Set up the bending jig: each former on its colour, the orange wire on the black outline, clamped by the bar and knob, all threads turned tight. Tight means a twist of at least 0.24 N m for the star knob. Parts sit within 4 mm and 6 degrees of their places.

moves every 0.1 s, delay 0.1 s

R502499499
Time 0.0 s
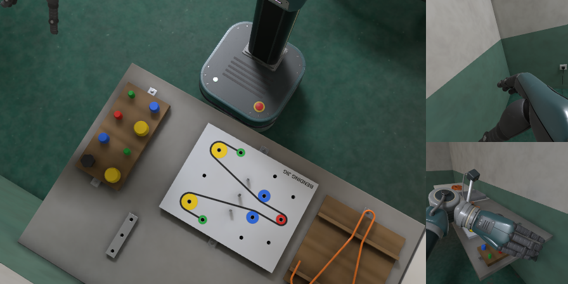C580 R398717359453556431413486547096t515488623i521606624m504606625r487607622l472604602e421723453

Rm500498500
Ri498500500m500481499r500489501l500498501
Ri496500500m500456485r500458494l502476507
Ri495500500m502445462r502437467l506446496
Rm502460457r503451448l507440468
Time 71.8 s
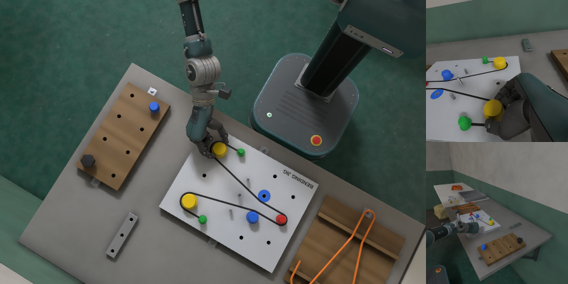C580 R502785295552571453433500426025t515519624i514573625m507545563r490542556l478541551e480724414

Rt500496500i500505500m500500501
Rt500495500i500505500m500499505r500498503l500499504
Rt500498500i500504500m500498507r500499506l500499503
Rm500499507r500499505l501498504
Rm500500506l501499504
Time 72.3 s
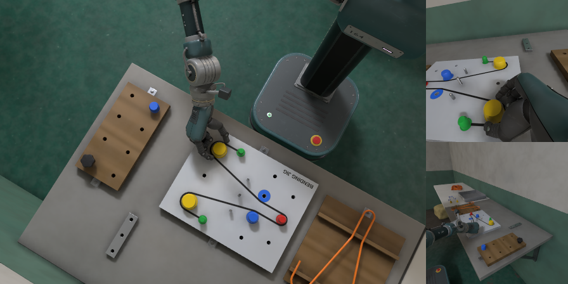C580 R502785295552571453433500426030t515515624i514578625m507543569r490540561l478540554e480725413

Rr500500502l501499504
Rm500500503r500500502l500500503
R500493502r500500502
R497485505r500500502
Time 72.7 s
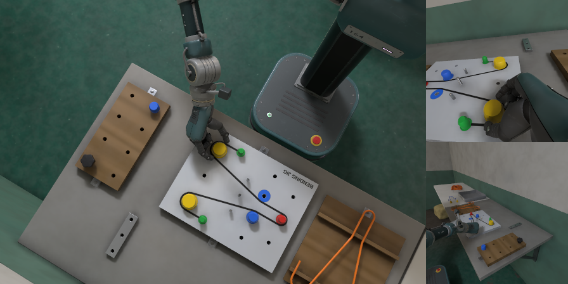C580 R502785295552571453433500426030t515515624i514579625m507543574r490540564l479539559e480724414

R490477511500501500500r500500502
R484473516500502500500
R481479518500504501500
R483488518501507501500
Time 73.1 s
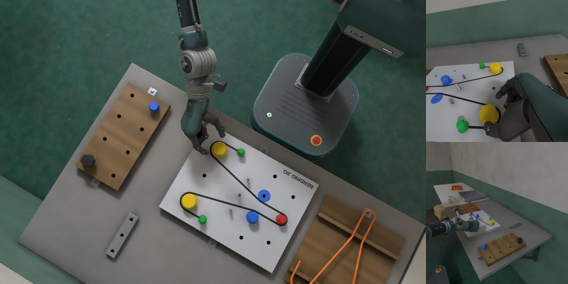C580 R496776300551571452431500427030t515515624i514579625m507543574r490540566l479539559e478708417

R485496517501508500500
R485496516501509500500
R478496520501512500500
R470495527500516500500e508473512
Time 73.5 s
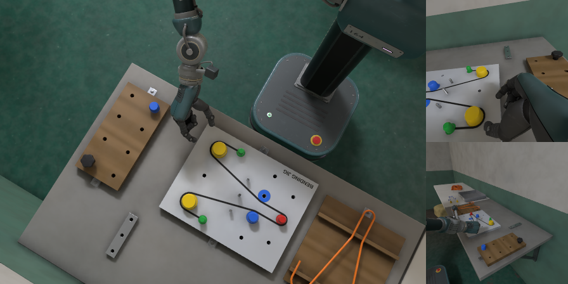C580 R489774307544572446423499436030t515515624i514579625m507543574r490540566l479539559e477692415

R466495531500517500500e512481518
R465497532500518500500e514489522
R466499532501518500500e514493521
R467501531501517500500e514498521
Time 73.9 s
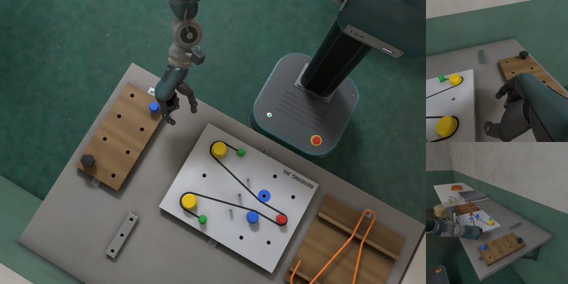C580 R473773319529572437409500458030t515515624i514579625m507543574r490540566l479539559e482686423

R467501531500516501500e514501520
R471502528500515501500e512503517
R476502523500513500500e509502513
R482501517501510500500e507502510
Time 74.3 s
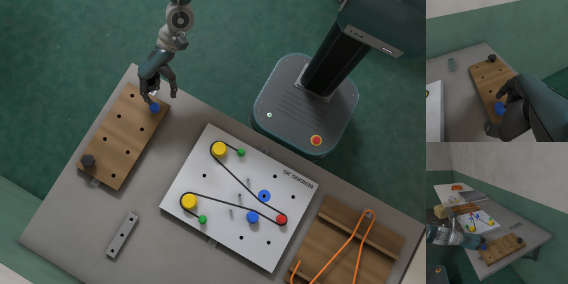C580 R461774329516572432403499476030t515515624i514579625m507543574r490540566l479539559e487686430

R486501512501507500500
R494500506
hold
R501499500
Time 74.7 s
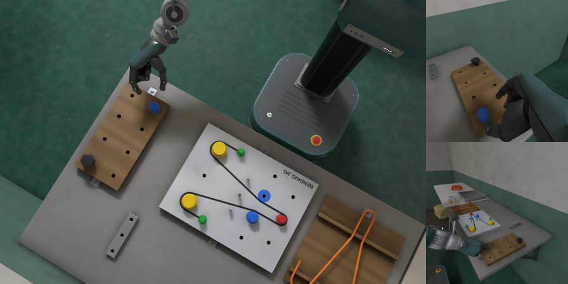C580 R456774333511572432401500484030t515515624i514579625m507543574r490540566l479539559e488686431

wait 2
R501499499
R501501497
R502509491
R503516485
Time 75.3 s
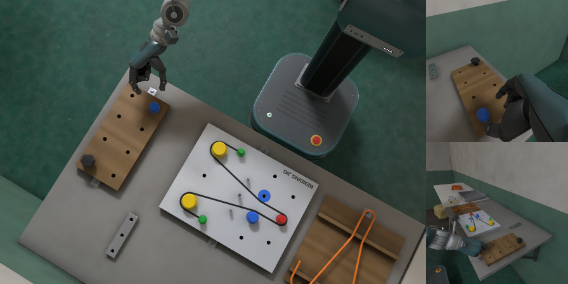C580 R456777331511572432401500483030t515515624i514579625m507543574r490540566l479539559e487687430

R504521482
R503520483499500501500
R503517487
R503511491
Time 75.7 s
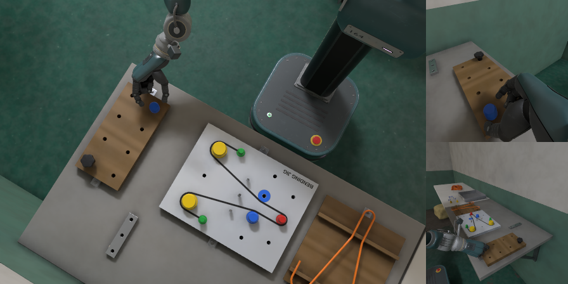C580 R457783325511572431401499483030t515515624i514579625m507543574r490540566l479539559e482695424

hold
hold
hold
hold
Rt500501500i501499500
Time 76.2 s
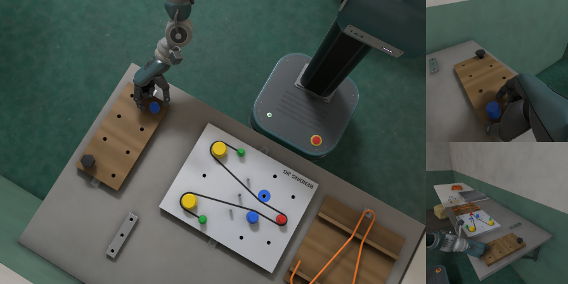C580 R457785325511572431401499483030t515516624i515579625m507543574r490540566l479539559e481697423

Rt500505500i501495500
Ri500495500
Rt500504500i500495500
Rt500504500i500495500
Ri500495500
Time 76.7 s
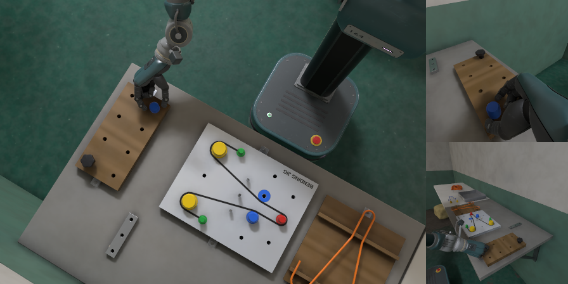C580 R457785325511572431401499483020t515522624i515571626m507543574r490540566l479539559e481697423

Rt500503500i500495500
Rt500504500i500495500
Ri500495500
Rt500504500i500497500
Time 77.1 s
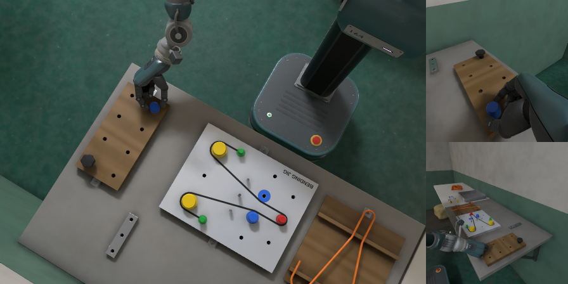C580 R457785325511572431401499483014t515525624i515567626m507543574r490540566l479539559e481697423

Rt500504500i500500499
Rt499500500i500497499
Rt500504499i501493498m500500499r500500499
Rt500507498i501488498m500500497r500500497l501500497
Rt501508498i501490498
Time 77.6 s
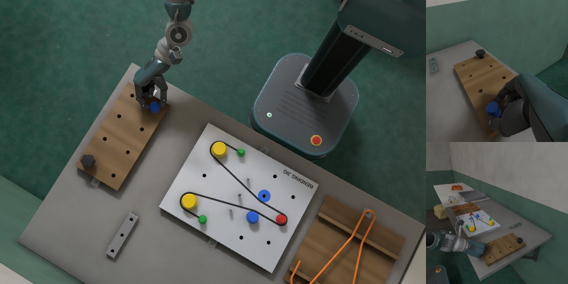C580 R457785325511572431401499483013t515526624i515565625m507543574r490540565l479539559e481697423

Rm500500497r500500497
Rm500500497r500500497l501500497
Rm500500497
Rm500500497r499500497
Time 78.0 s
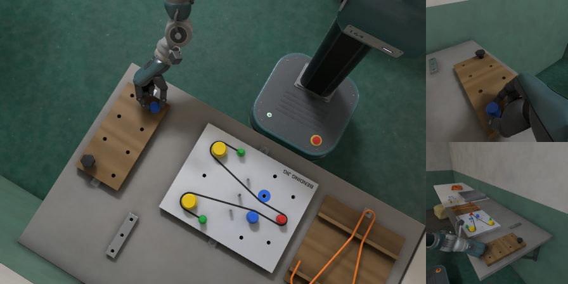C580 R457785325511572431401499483012t515527624i515565625m507543570r491540561l480539555e481697423

Rm500500497r499500497l500500498
hold
R501494500m500500497r500501498l500501498
R501486500
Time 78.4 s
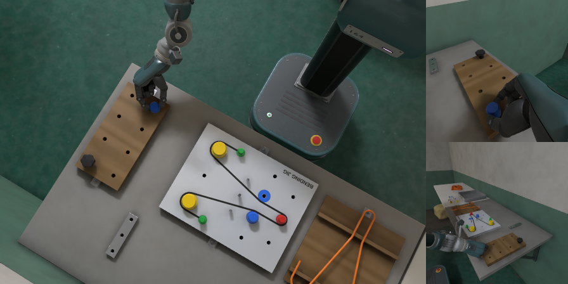C580 R457785325511572431401499483012t515527624i515565625m507544566r490540558l479539553e481696424

R504475497500500499500e508491512
R510467493m500501498r500501499l500501499e510492514
R521470483500502500500e503497503
R534482473500504500500e492508488
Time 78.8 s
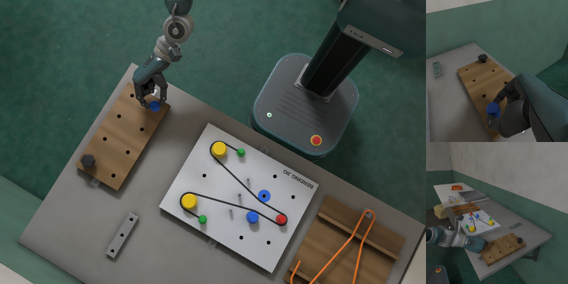C580 R459775323511572432401500484013t515526624i515565625m507544563r490541557l479541551e484694427

R544494465500506500500r499501499l500501500
R547497462499506500500
R547498462500506500500
R547497463500506500500
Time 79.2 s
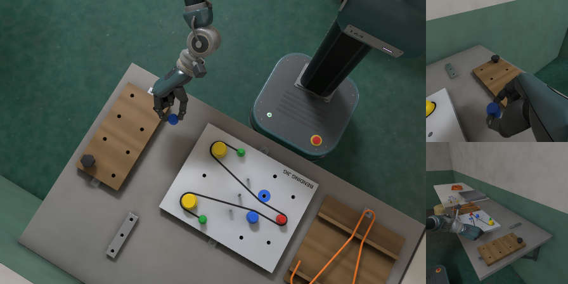C580 R476772310506572431400500491013t515526624i515565625m507545563r490542556l478542551e476704414

R547498464500506500500
R548498464500506500500
R547499464500506500500e495538430
R547501464500506500500e502537426
